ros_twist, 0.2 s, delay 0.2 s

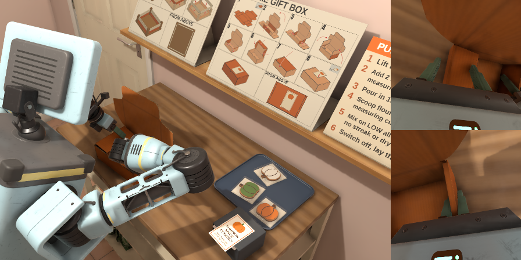R 460 -109 885, 59 0 -81, 0 -100 0, 9. L 463 107 941, 49 -10 -86, 2 -99 13, 70. Base. Camera -115 -842 1815, 58 52 -63, 67 -74 0

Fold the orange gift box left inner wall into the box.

right_twist: {linear: {x: 0.000, y: 0.000, z: 0.000}, angular: {x: 0.00, y: 0.00, z: 0.00}}
right_gripper: {position: 0.008}
left_twist: {linear: {x: 0.001, y: 0.015, z: -0.070}, angular: {x: 0.17, y: -0.12, z: -0.01}}
left_gripper: {position: 0.044}
cmd_vel: {linear: {x: 0.000, y: 0.000}, angular: {z: 0.00}}
